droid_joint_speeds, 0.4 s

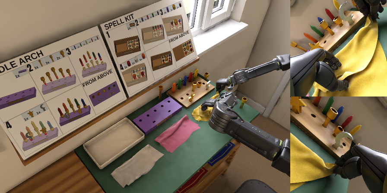R joints 98 32 -122 88 58 -46 77, 627 -148 30, 0 0 -100, 100 0 0, 0, tips 12 38 104, 18 43 106, 3 41 107, -11 38 102, -24 40 92. L joints 95 15 -119 91 53 -59 95, 572 8 13, -1 0 -100, -100 0 1, 38, tips 12 -14 104, 17 -65 105, 3 -64 105, -11 -65 102, -24 -67 92. Torso joints 651. Base. Camera 120 905 1091, 53 -45 -72, -65 -76 0

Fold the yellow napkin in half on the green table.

[0.00, 0.00, 0.00, 0.00, 0.00, 0.00, 0.00, 1.00, 0.000, 0.000, 0.000, 0.000, 0.000, 0.000, 0.000, 0.000, 0.000, 0.000, 0.000, 0.000, 0.000, 0.000, 0.000, -0.01, -0.01, 0.01, -0.06, 0.02, 0.02, -0.05, 0.86, 0.005, -0.055, -0.013, 0.000, 0.028, -0.005, 0.003, 0.017, -0.003, 0.000, 0.014, 0.000, 0.000, 0.014, 0.000, 0.000, 0.000, 0.000, 0.000]
